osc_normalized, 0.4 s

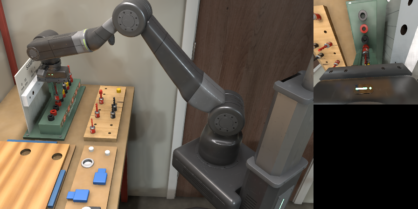R 589 391 960, 0 0 -100, 60 80 0, 19. Camera -431 684 1615, 65 -51 -56, -59 -81 5

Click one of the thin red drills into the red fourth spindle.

[-0.004, 0.000, -0.131, 0.000, 0.000, 0.000, 1.00]
